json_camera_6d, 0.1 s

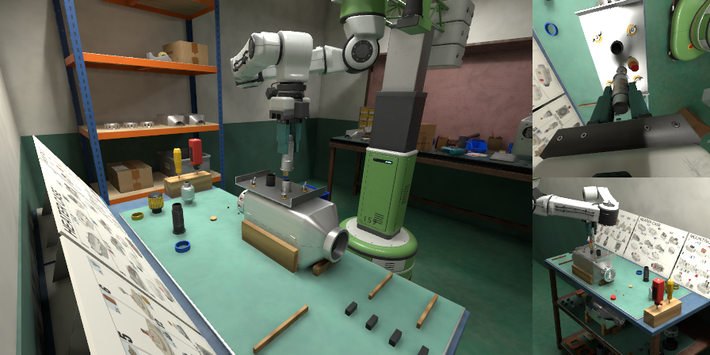R 56 -75 647, -2 95 31, 73 -19 65, 28. Base. Camera 407, 2 -95 -30
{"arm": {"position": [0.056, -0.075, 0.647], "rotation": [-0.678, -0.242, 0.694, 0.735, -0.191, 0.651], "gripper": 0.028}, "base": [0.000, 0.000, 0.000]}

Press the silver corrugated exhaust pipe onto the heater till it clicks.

{"arm": {"position": [0.057, -0.056, 0.653], "rotation": [-0.677, -0.237, 0.697, 0.735, -0.192, 0.650], "gripper": 0.000}, "base": [0.000, 0.000, 0.000]}
